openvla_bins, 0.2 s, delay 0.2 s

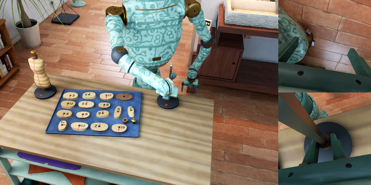R 169 10 1473, 19 18 97, 96 19 -22, 26. L 421 -9 2168, 0 76 65, 98 14 -16, 110. Base. Camera 1862, 0 -76 -65

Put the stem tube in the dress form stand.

128 128 128 128 128 128 49 128 128 128 128 128 128 255 128 128 128
